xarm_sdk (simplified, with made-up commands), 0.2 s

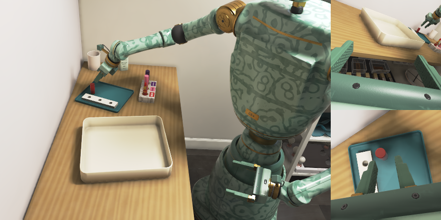R 400 -706 99, 29 -46 -84, -85 -53 0, 32. L 350 104 100, 51 -86 -7, -84 -51 19, 110. Camera 1052 468 904, -56 -58 -59, -76 64 9
right.set_servo_cartesian([400.2, -705.9, 99.3, 179.9, -33.0, -57.9])
right.set_gripper_position(248)
left.set_servo_cartesian([349.6, 104.2, 99.6, 110.9, -78.2, 10.1])
left.set_gripper_position(850)

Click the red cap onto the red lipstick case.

right.set_servo_cartesian([422.5, -723.6, 86.8, 179.8, -33.0, -57.0])
